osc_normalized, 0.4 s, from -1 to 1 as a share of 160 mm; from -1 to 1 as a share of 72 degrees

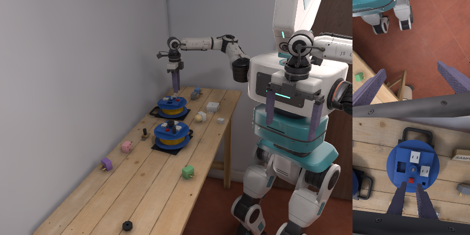R 112 -644 161, 0 0 -100, -87 -49 0, 25. L 337 158 325, 0 0 -100, 0 100 0, 128. Base. Camera 1082 537 794, -55 -69 -47, -75 65 -7

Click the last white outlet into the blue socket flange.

[-0.003, 0.002, 0.004, 0.000, 0.000, 0.000, 0.61, 0.000, 0.000, 0.000, 0.000, 0.000, 0.000, -1.00, 0.001, 0.000, -0.049]
